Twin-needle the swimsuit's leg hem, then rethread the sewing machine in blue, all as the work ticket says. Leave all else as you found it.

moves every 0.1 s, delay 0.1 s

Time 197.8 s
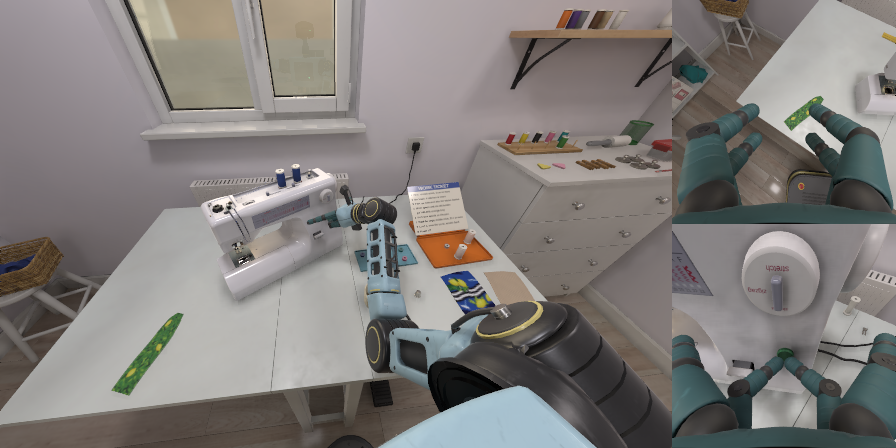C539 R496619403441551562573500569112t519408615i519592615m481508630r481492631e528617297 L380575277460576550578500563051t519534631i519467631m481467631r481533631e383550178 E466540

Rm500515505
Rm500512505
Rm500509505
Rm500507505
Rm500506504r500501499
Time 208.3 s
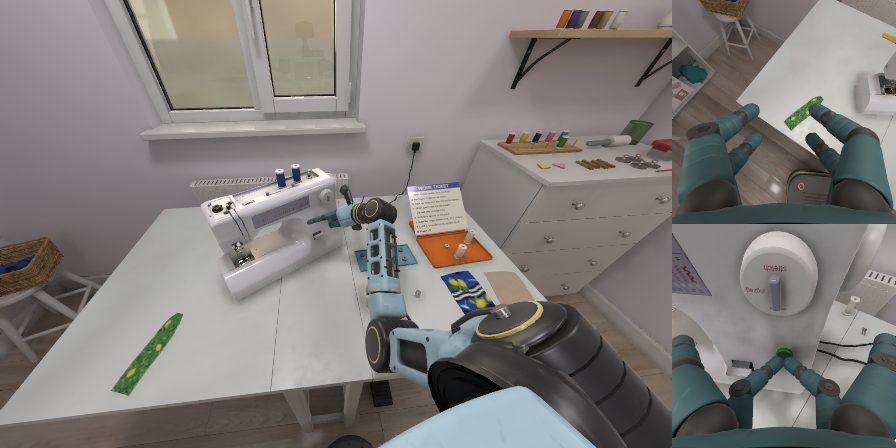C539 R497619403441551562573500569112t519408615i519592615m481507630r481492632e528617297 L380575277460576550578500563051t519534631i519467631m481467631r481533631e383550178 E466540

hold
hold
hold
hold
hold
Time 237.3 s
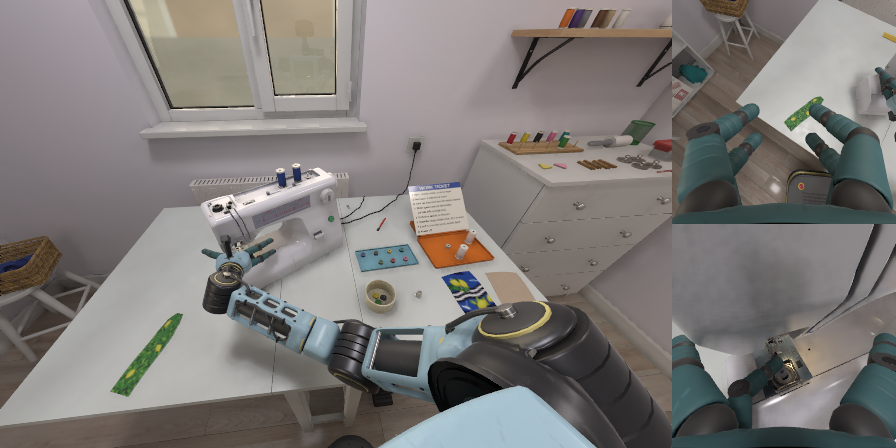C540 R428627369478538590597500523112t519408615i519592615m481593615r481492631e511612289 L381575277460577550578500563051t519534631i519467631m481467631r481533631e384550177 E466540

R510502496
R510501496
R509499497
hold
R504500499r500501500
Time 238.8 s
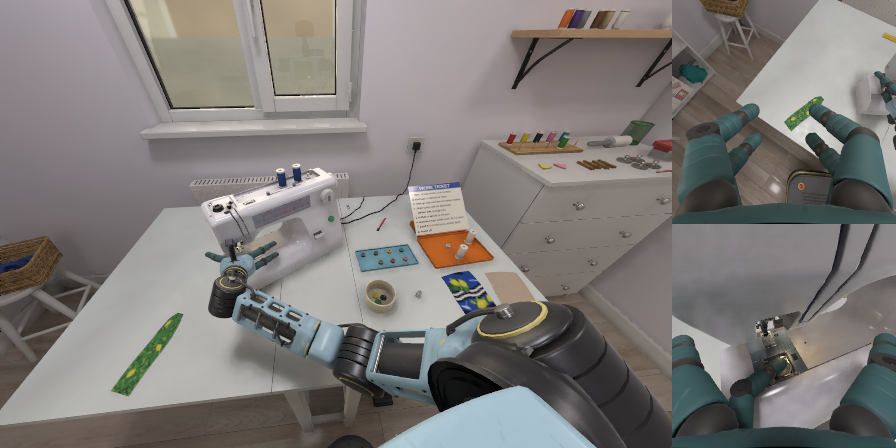C540 R430629368478537590597500524112t519408615i519592615m481593615r481495630e513613289 L380575277460577550578500563051t519534631i519467631m481467631r481533631e384550178 E466540

Rr500494502
Rr500495503
Rr500495504
R501498501r500498503
R501492502r500501502
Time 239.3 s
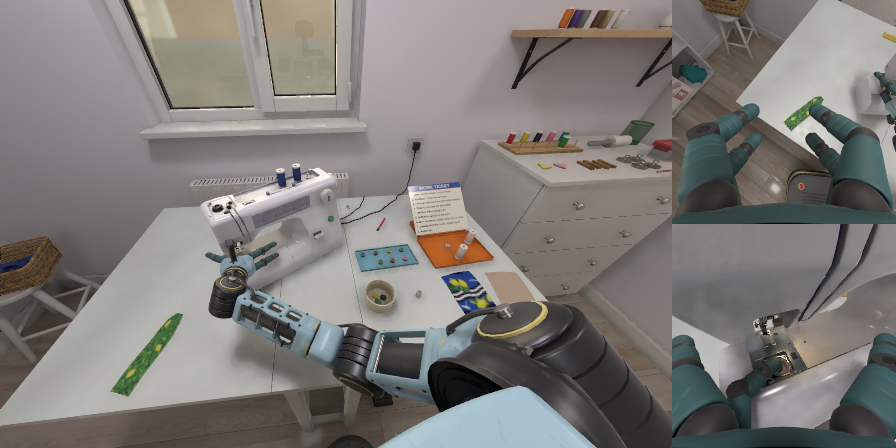C540 R430629368478537590597500524112t519408615i519592615m481593615r481488632e513613289 L380575277460577550578500563051t519534631i519467631m481467631r481533631e384550177 E466540

R499486499r500506500
R496482494r500508498
R493482488r500504498e494495500
R491483484r500500498e494494504
R492486486e496495506
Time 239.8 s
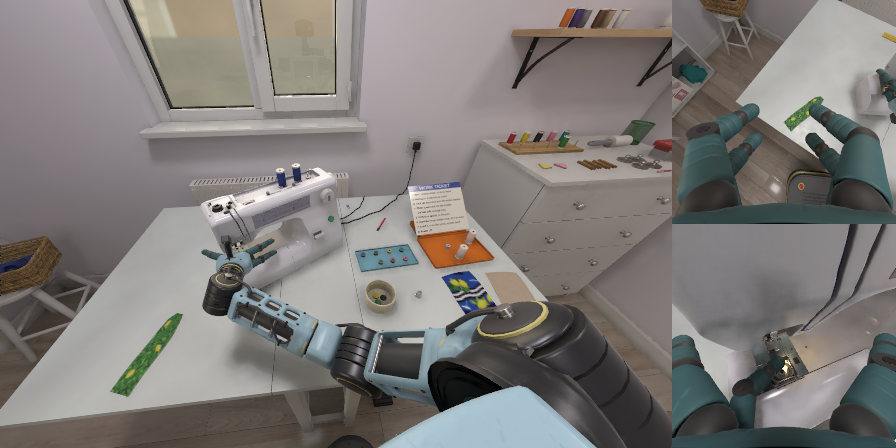C540 R428624366478538590597500524112t519408615i519592615m481593615r481494632e511612288 L380575277460577550578500563051t519534631i519467631m481467631r481533631e384550177 E466540

R495492491
Rr500499500
hold
hold
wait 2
R509498500
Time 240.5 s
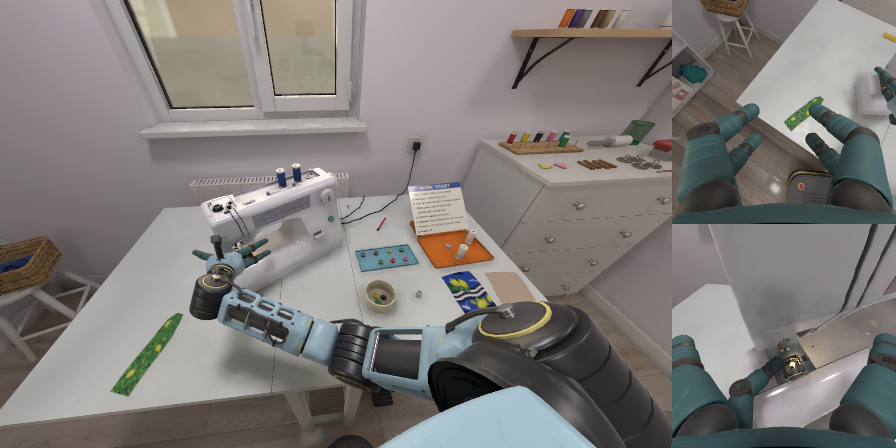C540 R426621363478538590597500524112t519408615i519592615m481593615r481493631e511611290 L380575277460577550578500563051t519534631i519467631m481467631r481533631e384550177 E466540

R516496500
R524495495
R528496490
R525503488501500500500
R518511490
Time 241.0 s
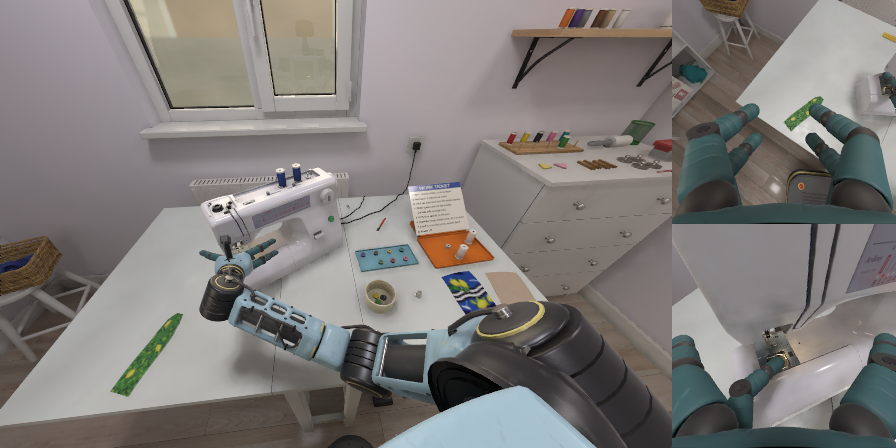C540 R434620361478538590597500524112t519408615i519592615m481593615r481493631e516615288 L380575277460577550578500563051t519534631i519467631m481467631r481533631e384550177 E466540

R506513500
R496511509500500500500
R489507517
R487504519
R488505518
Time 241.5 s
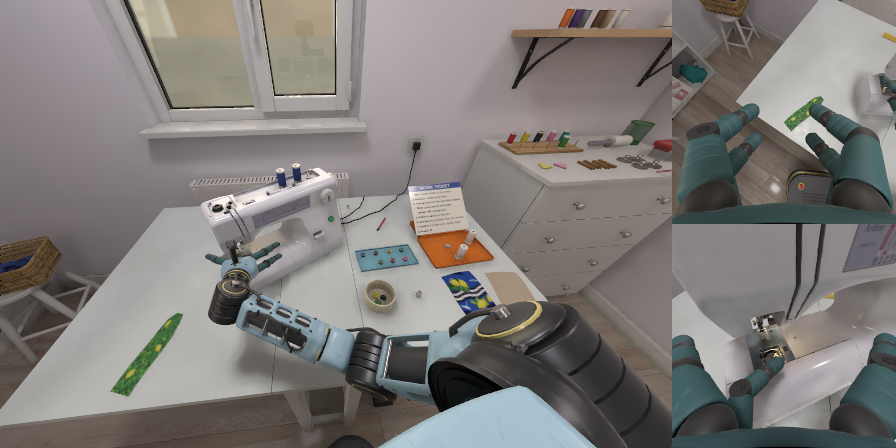C540 R434625363478537590597500524112t519408615i519592615m481593615r481493631e518616287 L380575277460577550578500563051t519534631i519467631m481467631r481533631e384550177 E466540

R490507515
R493509511
R496510507
R499509504
R500508502
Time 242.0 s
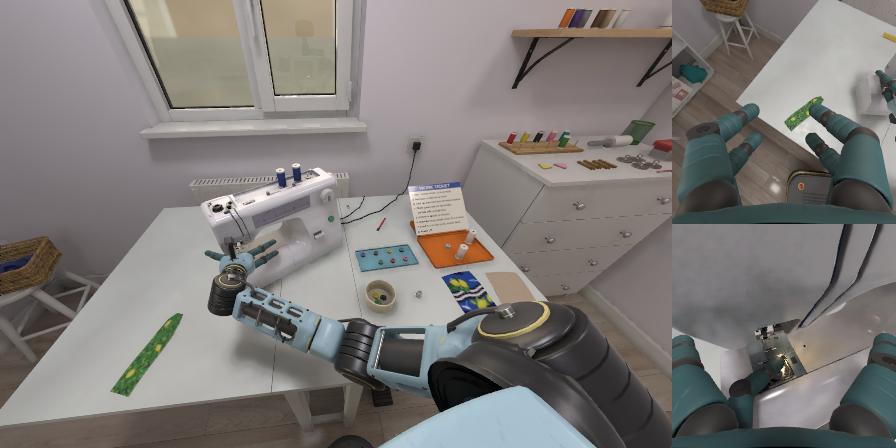C540 R430628368478537590597500524112t519408615i519592615m481593615r481493631e514613291 L380575277460577550578500563051t519534631i519467631m481467631r481533631e384550177 E466540

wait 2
R501502500r500498500
hold
Rr500497501
Rr500496502
R502499499r500495502
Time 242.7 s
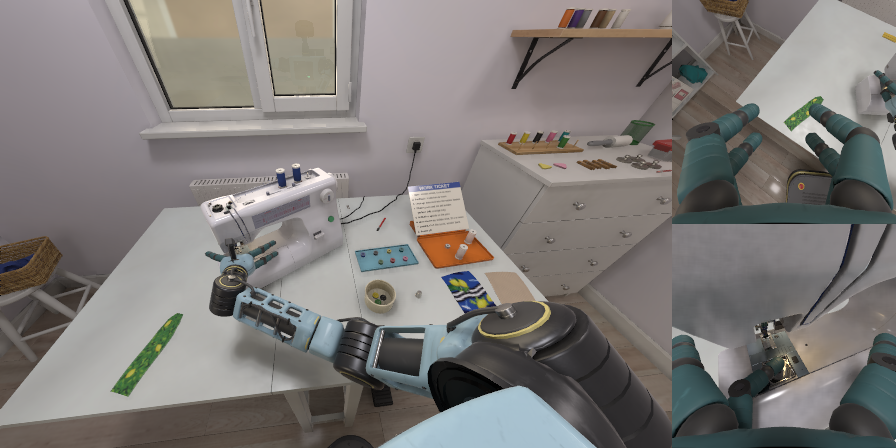C540 R429629369478537590597500524112t519408615i519592615m481593615r481493630e513612291 L380575277460577550578500563051t519534631i519467631m481467631r481533631e384550177 E466540

R503494498r500494503e502500503
R507488493r500493503
R515482487r500497501
R523479479r500502499
R531478474r500504498
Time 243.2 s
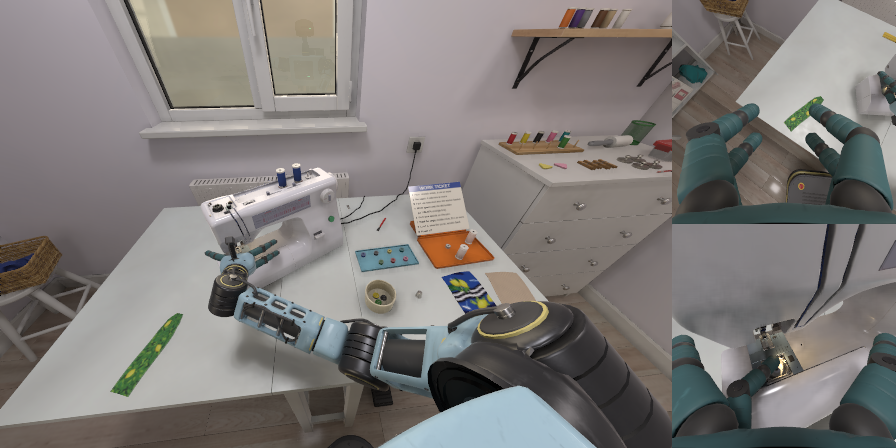C540 R433625365477538590597500524112t519408615i519592615m481593615r481488633e517615289 L381575277460577550578500563051t519534631i519467631m481467631r481533631e384550177 E466540

R532480474r500504498
R528484477r500503499
R521489483
R512493490
hold
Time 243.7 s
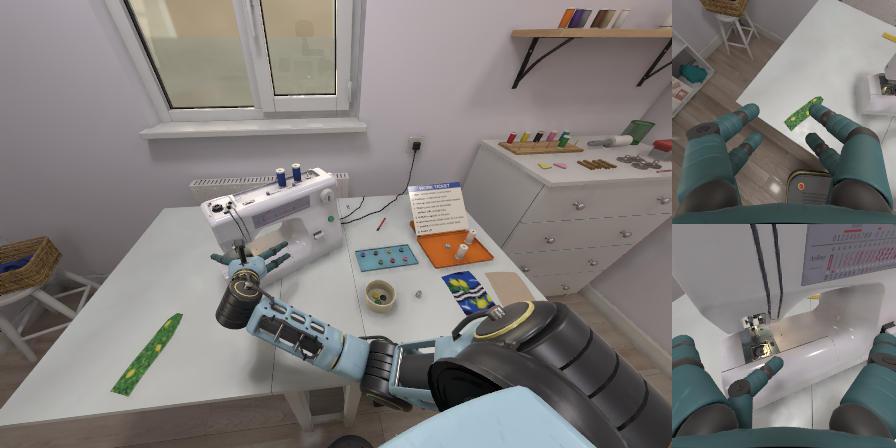C540 R443619357477538590597500525112t519408615i519592615m481593615r481492631e525620285 L380575277460577550578500563051t519534631i519467631m481467631r481533631e384550177 E466540

hold
hold
Rm500495504r500491500
Rm500488509r500487500
Rm500483512r500479503
Rm500483511r500475503
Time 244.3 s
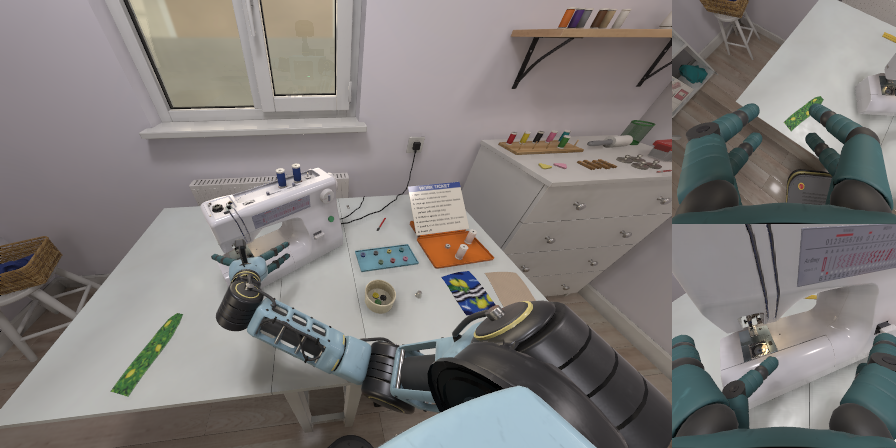C540 R443618356478537590597500524112t519408615i519592615m481583623r481480632e525620284 L380575277460577550578500563051t519534631i519467631m481467631r481533631e384550177 E466540

Rm500486508r500475502
Rm500491504r500475499
Rr500475497
Rr500475494
Rr500476492
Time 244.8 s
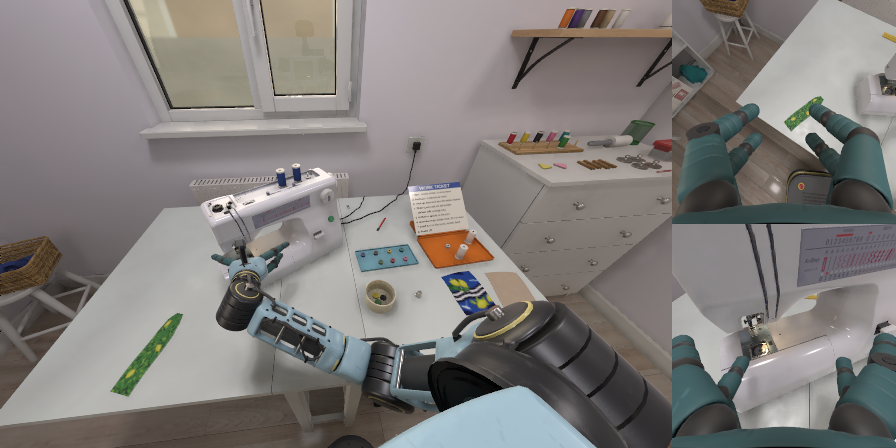C540 R443618356478537590597500524112t519408615i519592615m481569630r481446633e525620284 L380575277460577550578500563051t519534631i519467631m481467631r481533631e384550177 E466540

Rr500478491
Rr500483493
Rr500488494
Rr500490495
Rr500491494
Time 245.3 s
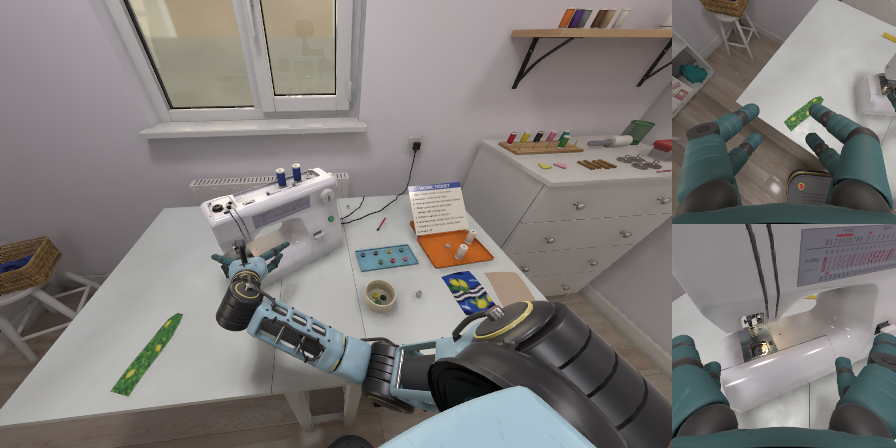C540 R443618356478537590597500524112t519408615i519592615m481568630r481419622e525620284 L380575277460577550578500563051t519534631i519467631m481467631r481533631e384550177 E466540

R508499499499498501500r500492495e509501504
R518497499498493502500r500493495
R532494498496488503500
R544491498495483504500
R553488498494480504500
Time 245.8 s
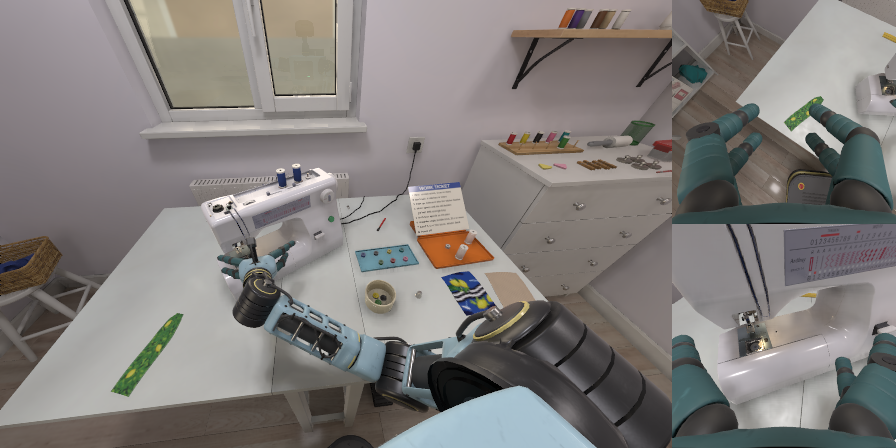C540 R449617356469539587595503532112t519408615i519592615m481568630r481408615e532622285 L380575277460577550578500563051t519534631i519467631m481467631r481533631e384550177 E466540

R556487499494478505500e579496510
R557485502493477506500e584486515
R558485506492478507500e587474519
R559483513490479507500
R559482520489480508500
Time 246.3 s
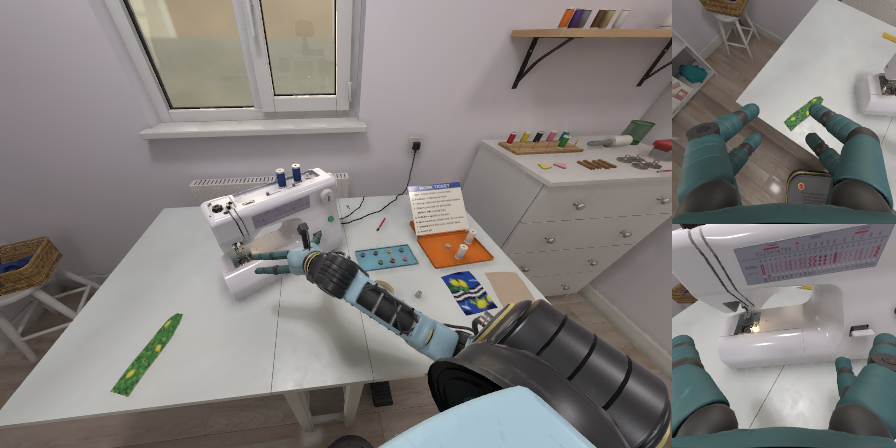C540 R471613356441544568579515559112t519408615i519592615m481568630r481408615e564619288 L380575277460577550578500563051t519534631i519467631m481467631r481533631e384550177 E466540

R558481528487481509500
R558479536486482510500
R556478544486485510500
R554478550486487510500e522460517
R545485553488489510500e499483519
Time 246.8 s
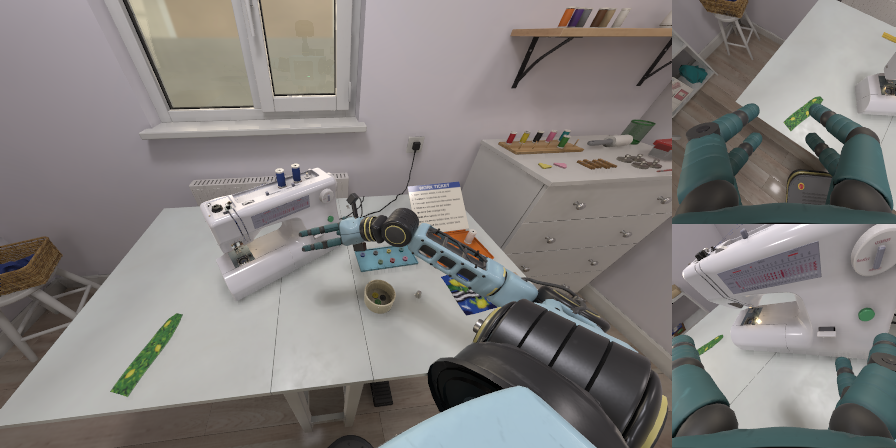C540 R497605371420546539557538573112t519408615i519592615m481568630r481408615e596592298 L380575277460577550578500563051t519534631i519467631m481467631r481533631e383550177 E466540

R534495554491491508500e484498524
R520507553495494505500
R510516551
R500523545499500501500
R491527536
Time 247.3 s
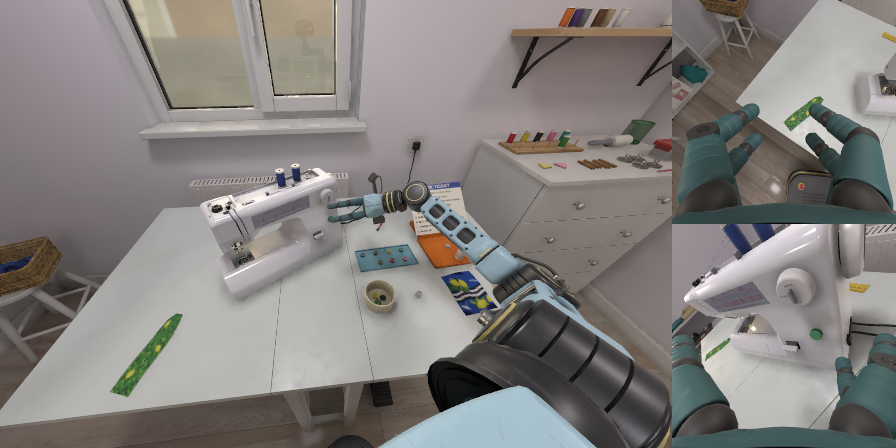C540 R506607393413542528547548574112t519408615i519592615m481568630r481408615e586593308 L380575277460577550578500563051t519534631i519467631m481467631r481533631e384550177 E466540

R486527526
R484524518
R487518511
hold
hold
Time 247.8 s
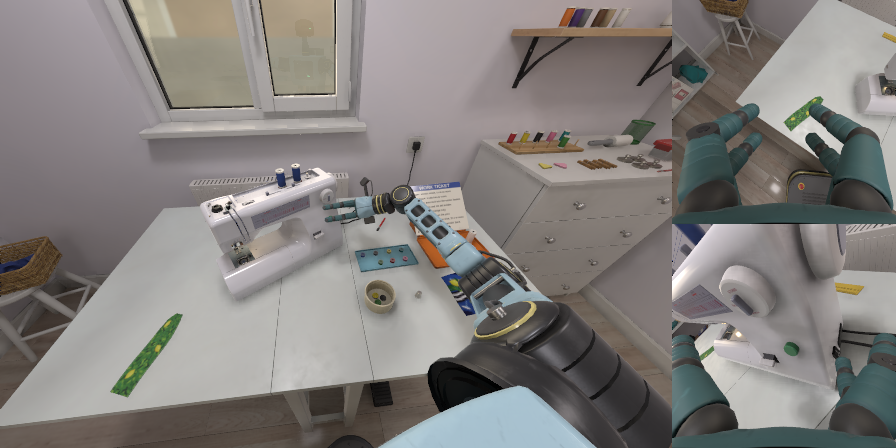C540 R501616401414542528547549573112t519408615i519592615m481568630r481408615e576596314 L380575277460577550578500563051t519534631i519467631m481467631r481533631e384550177 E466540

hold
R500500499
R500500499
R499501500
R497504502
R495510506
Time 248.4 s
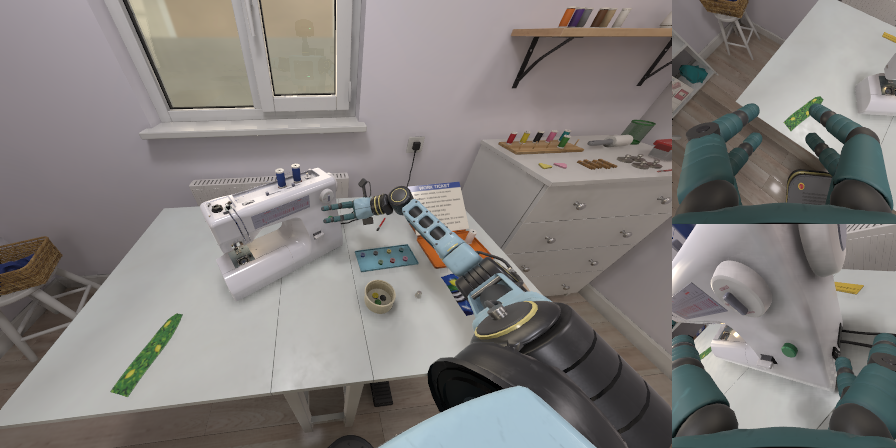C540 R501617402414542529548548573112t519408615i519592615m481568630r481408615e575597314 L380575277460577550578500563051t519534631i519467631m481467631r481533631e384550177 E466540

R491516510
R489522512
R490524511
R492525508
R493523505
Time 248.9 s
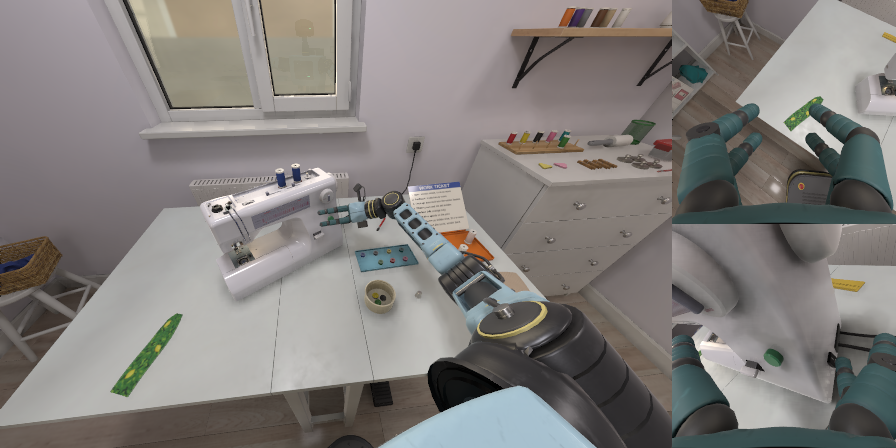C540 R497625406414542528547549573112t519408615i519592615m481568630r481408615e568598317 L380575277460577550578500563051t519534631i519467631m481467631r481533631e384550177 E466540

R493520502
R493514498
R491507495
R491502492
R489501491
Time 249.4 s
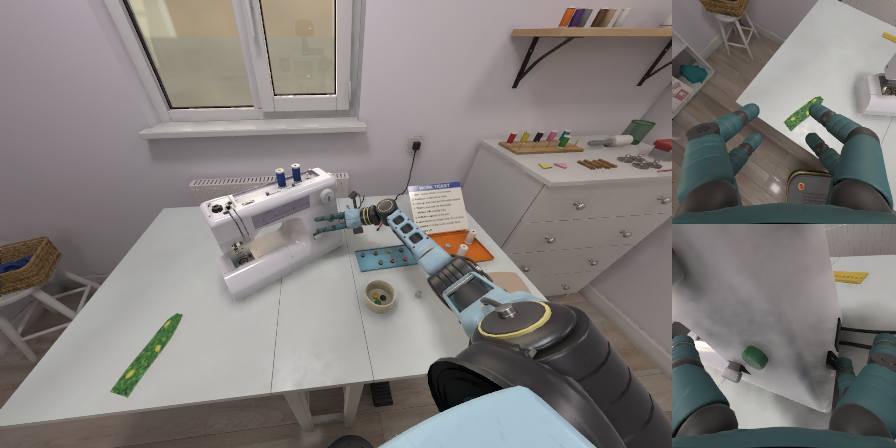C540 R494631406414542529548548573112t519408615i519592615m481571629r481408615e563599318 L380575277460577550578500563051t519534631i519467631m481467631r481533631e384550177 E466540

R490501491m500495502
R491502492m500489505
R493502494
Rm500485507
R496499496
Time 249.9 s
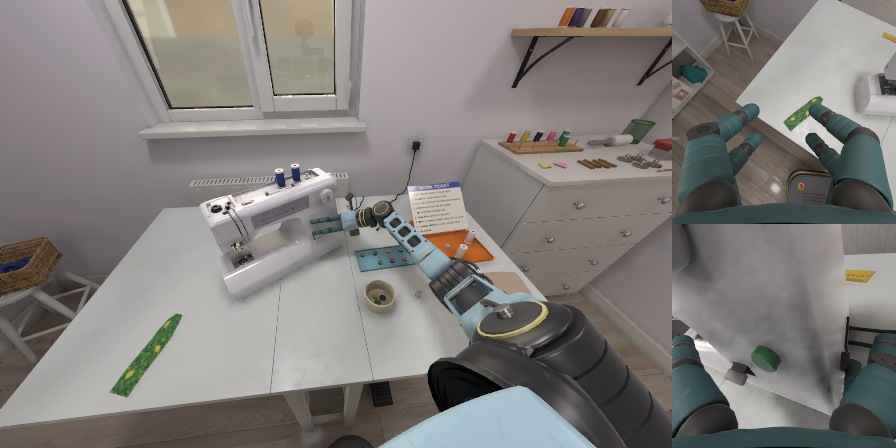C540 R491632404414543529549547574112t519408615i519592615m481578625r481408615e563601316 L380575277460577550578500563051t519534631i519467631m481467631r481533631e383550176 E466540

R496499496499499501500
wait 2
R502499500
R508498504
R515497509
R520495511
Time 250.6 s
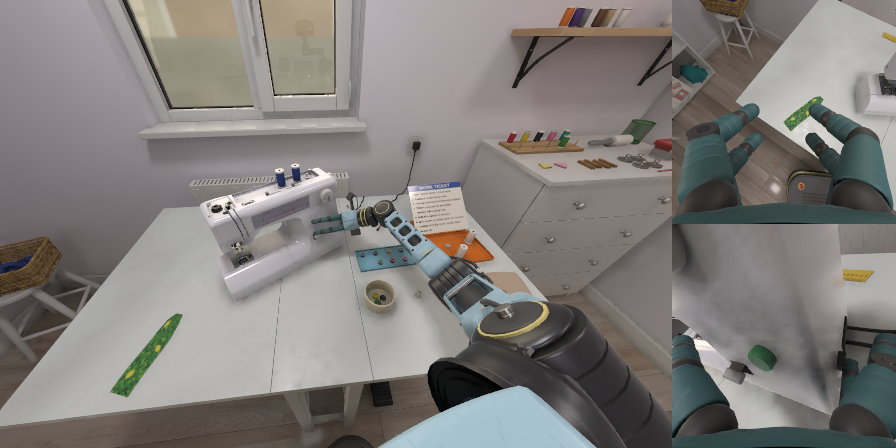C540 R493632406414543529548547574112t519408615i519592615m481571629r481408615e563600317 L380575277460577550578500563051t519534631i519467631m481467631r481533631e384550177 E466540

R520485507
R518476501m500496502
R513468491
R509467484
R505470481e529495490
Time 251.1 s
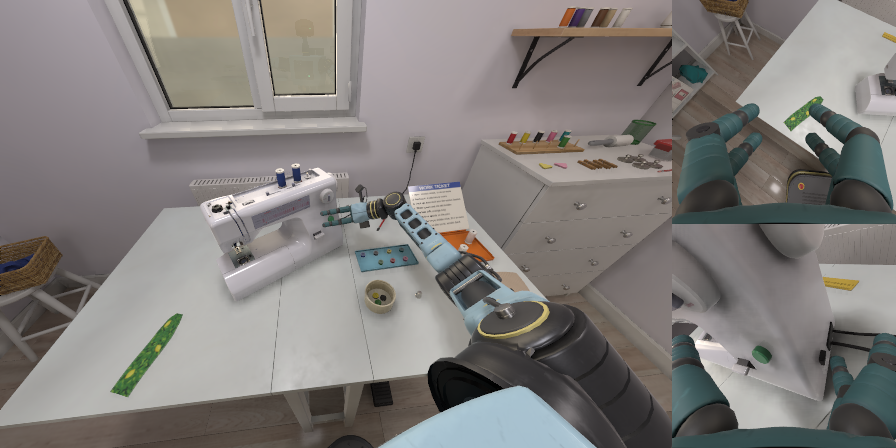C540 R500623406414542529548548573112t519408615i519592615m481563633r481408615e569598316 L380575277460577550578500563051t519534631i519467631m481467631r481533631e384550177 E466540

R503476482
R502484487
hold
hold
hold
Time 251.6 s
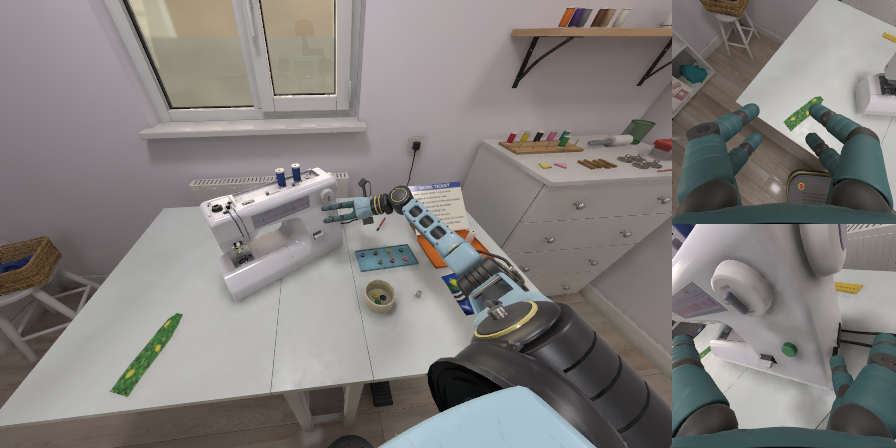C540 R501617401414542529548548573112t519408615i519592615m481563633r481408615e576596314 L380575277460577550578500563051t519534631i519467631m481467631r481533631e384550177 E466540

hold
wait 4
R503493494t500526516i500474516m500503498r500526516
R508486489
R515476482
R520468477
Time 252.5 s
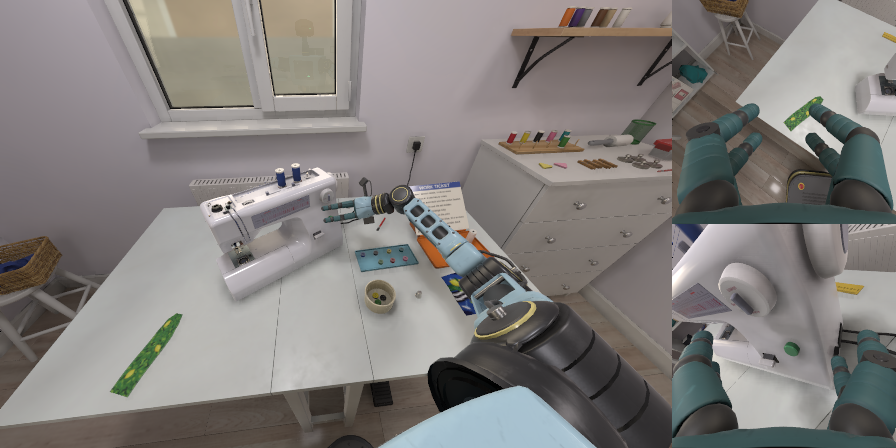C540 R502615400414542528548548574112t519427628i519576627m481564632r481424626e578596313 L380575277460577550578500563051t519534631i519467631m481467631r481533631e384550177 E466540

R524463469m500501500
R525461463500500500500
R523460458502502498500
R520460456504505496500
R513465460507509494500
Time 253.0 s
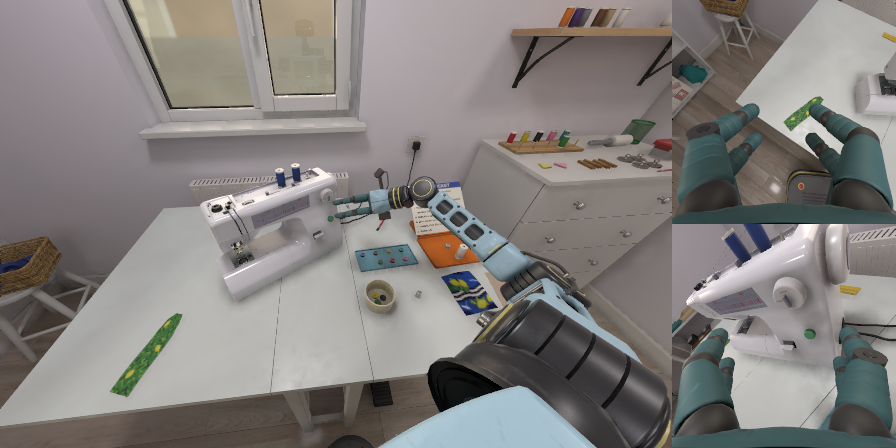C540 R512599386415543531550546573112t519434631i519566631m481566631r481433631e596588301 L380575277460577550578500563051t519534631i519467631m481467631r481533631e383550177 E466540

R507471466509512492500
R502476474510514491500
R499480479511514491500
R498483483510513492500
R498486486508511494500
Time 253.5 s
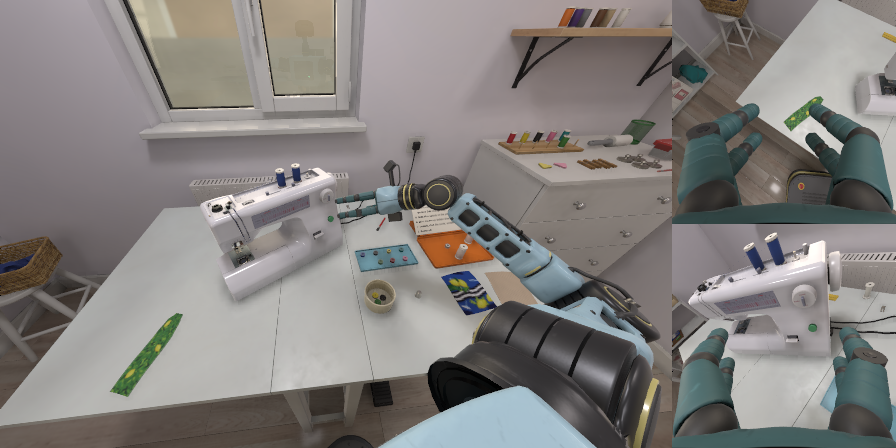C540 R514588375428547551567530567112t519434631i519566631m481566631r481433631e602587292 L380575277460577550578500563051t519534631i519467631m481467631r481533631e383550177 E466540

R499491490505507496500
hold
R501498498
hold
hold
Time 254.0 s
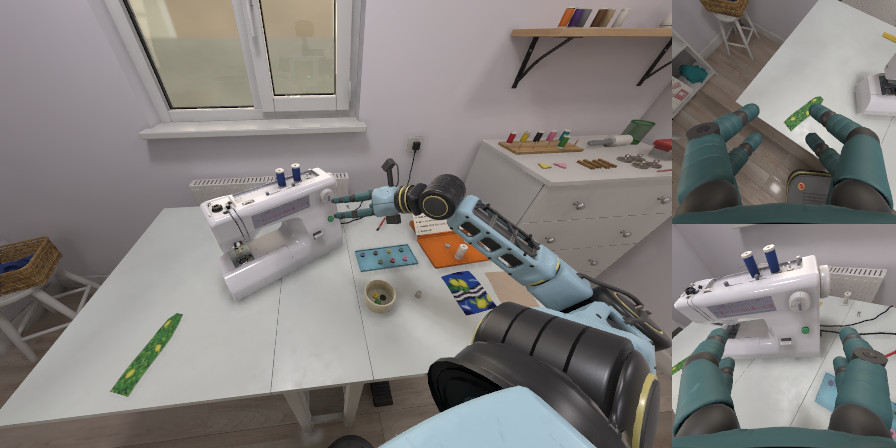C540 R514586372435547559574523563112t519434631i519566631m481566631r481433631e603587291 L380575277460577550578500563051t519534631i519467631m481467631r481533631e383550177 E466540

hold
hold
hold
hold
hold
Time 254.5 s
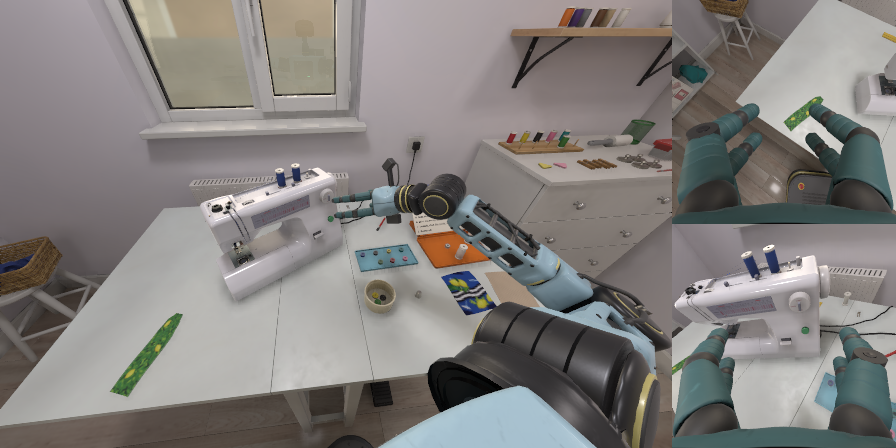C540 R514586372435547559574523563112t519434631i519566631m481566631r481433631e603587291 L380575277460577550578500563051t519534631i519467631m481467631r481533631e383550177 E466540

hold
hold
hold
hold
hold
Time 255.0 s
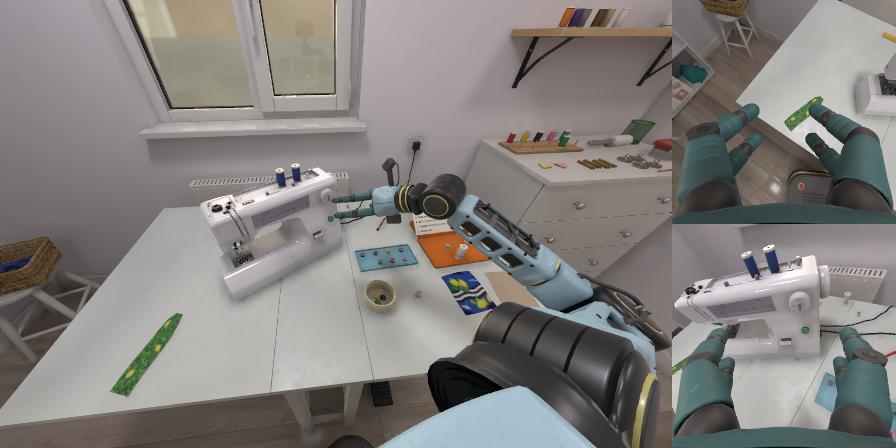C540 R514586372435547559574523563112t519434631i519566631m481566631r481433631e603587291 L380575277460577550578500563051t519534631i519467631m481467631r481533631e383550177 E466540

done
